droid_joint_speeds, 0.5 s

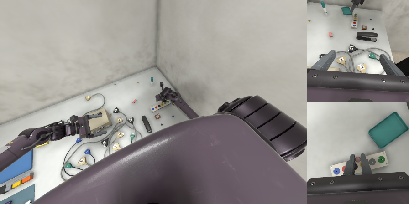R joints -5 17 -1 86 -18 -56 -147, 502 -309 88, 40 -7 -91, -18 -98 0, 13. L joints 62 61 -99 91 -29 34 -146, 442 152 222, 0 -82 -58, -100 -1 2, 110. Torso joints 945. Base. Camera 114 -30 840, 44 -24 -86, -47 -88 0

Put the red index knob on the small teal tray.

[0.42, 0.08, 0.17, -0.70, 0.04, 0.25, -0.03, 1.00, 0.00, 0.00, 0.00, 0.00, 0.00, 0.00, 0.00, 0.00, 0.000, 0.000, 0.000, 0.000]
